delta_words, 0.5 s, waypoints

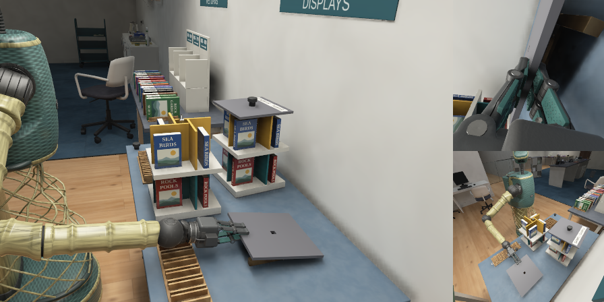R 70 663 912, 94 17 31, -17 98 -5, 10. Base. Camera 725, 1 39 92, 100 -4 0

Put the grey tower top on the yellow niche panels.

R left 7 up 192 away 2 tipaway 4 ccw 4 tipright 11 close 10 B500500500
